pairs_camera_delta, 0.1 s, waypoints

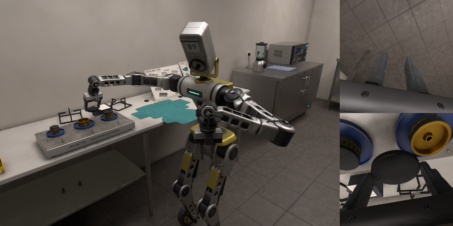R -517 -37 1559, -25 75 62, -72 28 -64, 79. L 156 181 982, 3 93 37, 100 -2 -1, 30. Base. Camera 702, -3 -93 -37

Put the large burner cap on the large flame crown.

R: position x=-43 y=+23 z=-31 rotation rx=+0.1 ry=-9.9 rz=-3.3 grip=-10 | L: position x=+2 y=+0 z=+0 rotation rx=+0.1 ry=+0.2 rz=+0.4 | base forward=+0 left=+0 turn_left=+0.0
